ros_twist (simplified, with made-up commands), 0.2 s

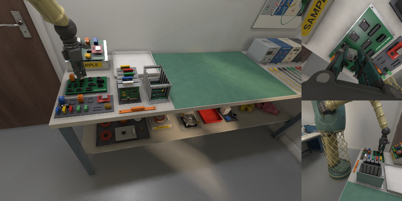R 806 -127 90, -1 -1 -100, -84 -54 2, 27. Base. Camera 112 -412 580, 69 -13 -71, -9 -99 9

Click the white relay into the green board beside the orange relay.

twist: {linear: {x: 0.061, y: 0.029, z: -0.019}, angular: {x: -0.01, y: -0.02, z: -1.24}}
gripper: {position: 0.017}
cmd_vel: {linear: {x: 0.000, y: 0.000}, angular: {z: 0.00}}
